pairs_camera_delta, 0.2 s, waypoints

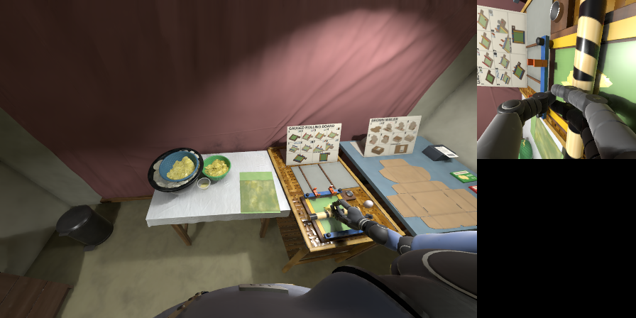R 558 275 916, -11 -14 98, 9 98 15, 0, tips 0 -12 176, 15 0 174, -15 0 173. Base. Camera 936, 0 -70 -71

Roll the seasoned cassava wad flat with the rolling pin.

position x=+5 y=+26 z=-12 rotation rx=-6.4 ry=+0.9 rz=-0.7 thumb thumb_x=+0 thumb_y=+3 thumb_z=+0 index index_x=+0 index_y=+9 index_z=+3 middle middle_x=+0 middle_y=+11 middle_z=+4 | base forward=+0 left=+0 turn_left=+0.0
